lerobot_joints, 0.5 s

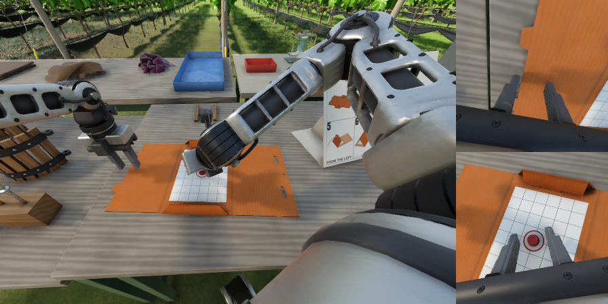R joints 106 43 -122 135 -136 75 108, 420 -160 51, 61 -5 -79, -9 -100 0, 40. L joints 102 1 -125 53 -52 70 6, 546 19 34, -6 -8 -99, -56 -82 10, 39. Torso joints 303. Base. Head -33 44. Camera 109 -45 400, 61 -39 -69, -54 -84 0
{"right_j1.pos": 105.9, "right_j2.pos": 43.4, "right_j3.pos": -121.7, "right_j4.pos": 135.2, "right_j5.pos": -135.8, "right_j6.pos": 75.2, "right_j7.pos": 108.3, "right_grip.pos": 37, "left_j1.pos": 101.6, "left_j2.pos": 0.7, "left_j3.pos": -125.3, "left_j4.pos": 52.6, "left_j5.pos": -51.8, "left_j6.pos": 70.5, "left_j7.pos": 6.3, "left_grip.pos": 35, "t1.pos": 302.6, "forward.pos": 0.0, "left.pos": 0.0, "turn_left.pos": 0.0, "pan.pos": -33.0, "tilt.pos": 43.7}

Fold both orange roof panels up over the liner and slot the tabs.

{"right_j1.pos": 115.3, "right_j2.pos": 67.6, "right_j3.pos": -124.9, "right_j4.pos": 141.9, "right_j5.pos": -119.6, "right_j6.pos": 71.7, "right_j7.pos": 95.3, "right_grip.pos": 37, "left_j1.pos": 101.8, "left_j2.pos": 0.7, "left_j3.pos": -125.2, "left_j4.pos": 52.6, "left_j5.pos": -51.8, "left_j6.pos": 70.6, "left_j7.pos": 6.3, "left_grip.pos": 35, "t1.pos": 301.3, "forward.pos": 0.1, "left.pos": -0.1, "turn_left.pos": 0.0, "pan.pos": -32.9, "tilt.pos": 43.6}
